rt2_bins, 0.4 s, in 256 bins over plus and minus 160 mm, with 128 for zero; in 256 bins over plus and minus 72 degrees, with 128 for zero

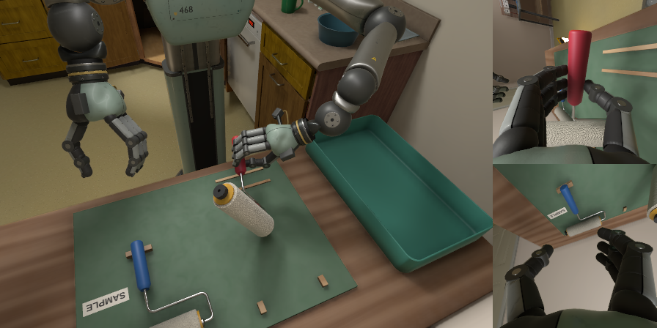R 531 -307 271, 52 -7 -85, 31 95 11, 70, tips 0 -45 145, 23 42 146, 0 43 146, -23 43 146. L 486 -32 146, -29 -78 -55, 10 55 -83, 21, tips 0 21 144, 23 -17 146, 0 -17 146, -23 -17 146. Base. Camera 949 -224 677, -62 27 -74, 37 93 3

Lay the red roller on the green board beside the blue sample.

0 128 128 128 128 128 128 113 128 128 128 128 128 128 128 128 128 128 128 128 151 122 120 163 118 137 242 128 128 128 128 128 128 128 128 128 128 128 128 128 128 128
